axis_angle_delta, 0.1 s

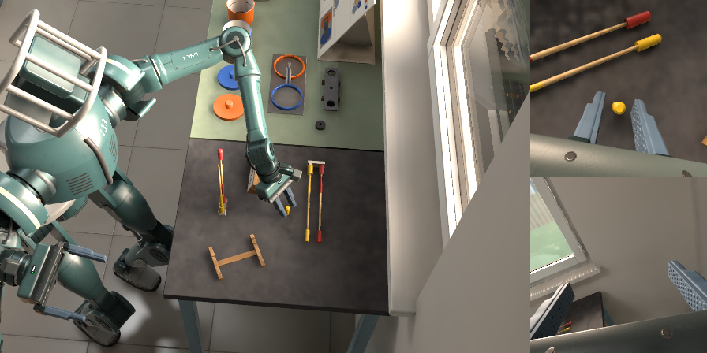R 407 -309 1260, 94 31 -11, 30 -95 -12, 110. L 533 273 831, 47 -6 -88, -15 -99 -1, 32. Base. Camera 947 -593 2466, -27 47 -84, 86 52 2

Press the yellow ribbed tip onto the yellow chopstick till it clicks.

right position: 0.0 0.0 0.0
left position: 0.1 0.0 -0.1; rotation: -0.44 -0.85 0.29 0.1
base: 0.0 0.0 0.0
